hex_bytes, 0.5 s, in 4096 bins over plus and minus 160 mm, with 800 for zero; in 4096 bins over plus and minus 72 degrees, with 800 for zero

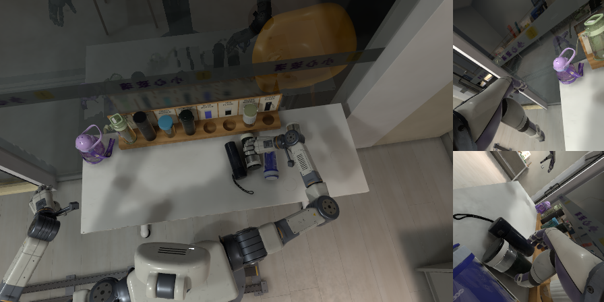R 138 1321 505, -27 94 20, -96 -24 -17, 76, tips 16 2 124, 21 92 126, 4 92 126, -13 92 122, -28 94 107. L -654 1127 229, -17 97 15, 55 22 -81, 96, tips 15 12 123, 21 -106 124, 4 -106 125, -13 -107 122, -28 -104 102. Base. Camera 2177, 0 93 36, 100 0 0

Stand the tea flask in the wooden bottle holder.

81B7E78128108057E3354800800800800800800800800800800800800800800800800800800800800800000800800800800800800800800800800800800800800800800800800
